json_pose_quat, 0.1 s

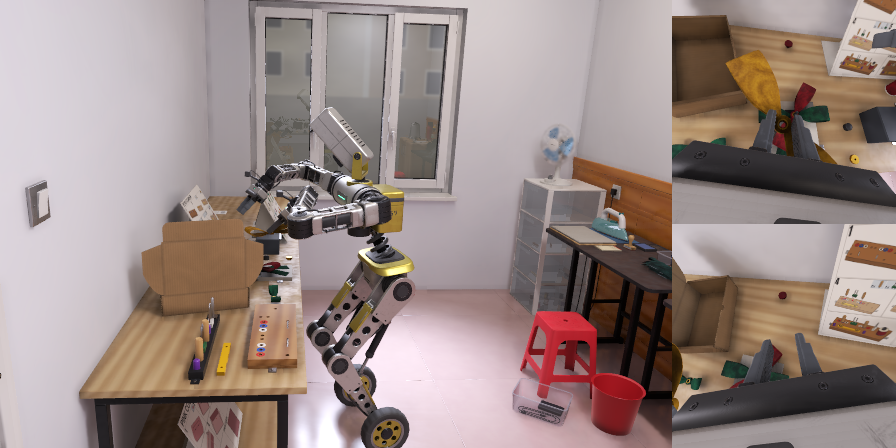R 464 -281 249, 70 12 -71, 17 -99 0, 32. L 377 -78 216, 64 -31 -70, -43 -90 0, 23. Base. Camera 790 1947 800, -31 -91 -26, -95 31 3
{"right": {"position": [0.464, -0.281, 0.249], "rotation": [0.033, -0.921, -0.077, -0.381], "gripper": 0.032}, "left": {"position": [0.377, -0.078, 0.216], "rotation": [0.084, 0.899, -0.206, 0.377], "gripper": 0.023}, "base": [0.000, 0.000, 0.000]}

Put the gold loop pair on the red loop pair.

{"left": {"position": [0.372, -0.095, 0.175], "rotation": [0.083, 0.903, -0.210, 0.366], "gripper": 0.000}}
